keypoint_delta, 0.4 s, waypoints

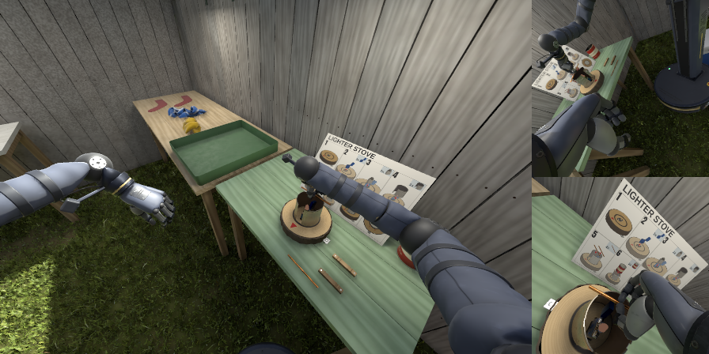R 190 506 470, 0 100 0, 79 0 61, 0, tips 17 38 106, 19 54 108, 6 45 62, -10 43 56, -22 42 51. L -337 472 326, -3 100 1, -99 -3 14, 23, tips 15 -28 124, 21 -66 125, 4 -66 125, -12 -67 122, -27 -69 110. Base. Camera 650, 0 65 76, 100 0 0

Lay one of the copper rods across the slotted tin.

R500513499501499501501499501t499503499i501494496r500500500l500500500 L500500500496499501505500499t500500500i500500500m500500500r500500500l500500500
